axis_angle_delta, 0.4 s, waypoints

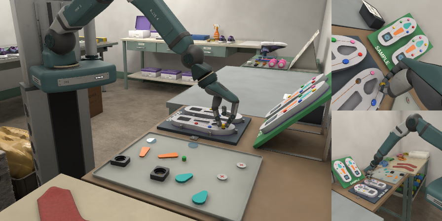R 641 305 50, 8 -10 -99, 80 59 0, 2, tips 15 33 124, 16 56 125, 7 44 66. Camera 1171 -352 388, -74 58 -34, 62 79 0

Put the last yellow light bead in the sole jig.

position: 0.0 0.0 -0.5; rotation: -0.60 -0.48 -0.64 0.1; gripper: 0.0; thumb: 0.1 0.5 -0.1; index: 0.1 -0.5 -0.2; middle: 0.0 0.0 0.0
